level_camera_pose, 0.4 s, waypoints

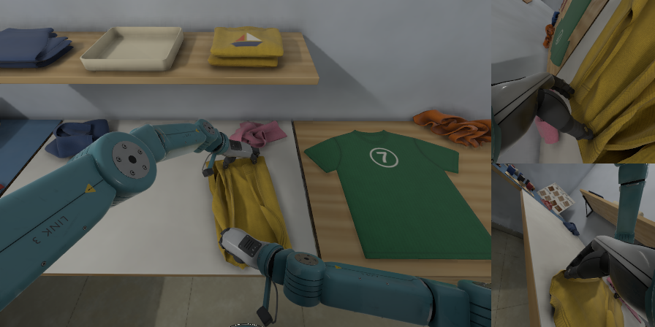R -46 564 204, -34 90 27, -70 -43 56, 0, tips 14 42 126, 17 54 126, 3 49 127. L -20 586 500, -4 96 29, -97 4 -24, 84, tips 15 3 125, 21 -97 126, 4 -96 126. Base. Head 0 50. Camera 605, 0 76 65, 100 0 0
R488641301466590527430457556000t500500500i500500500m500500500 L495647375496596529403504476084t500500500i500500500m500500500 B500500500 E500500

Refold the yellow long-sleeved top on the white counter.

R489641301468591528431458558000t504527490i502483493m501491495 L495647375496596529403504476083t500499500 E500499
